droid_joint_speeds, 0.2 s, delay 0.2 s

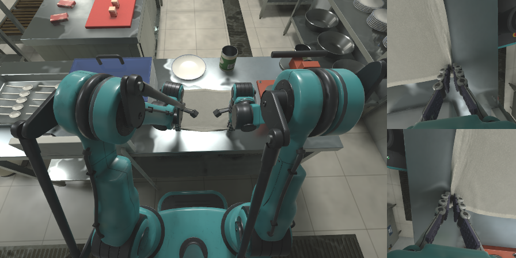R joints 1 28 152 0 90 92, 460 -186 22, 0 0 -100, 100 -6 0, 9. L joints -16 31 149 0 89 102, 469 57 22, 0 0 -100, -100 6 0, 8. Torso joints 109. Camera 46 -2 798, 47 -1 -88, -3 -100 0

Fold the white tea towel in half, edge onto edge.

[0.00, 0.01, -0.01, 0.00, 0.00, 0.00, 0.93, 0.00, 0.00, 0.00, 0.00, 0.00, 0.00, 0.93, 0.000]
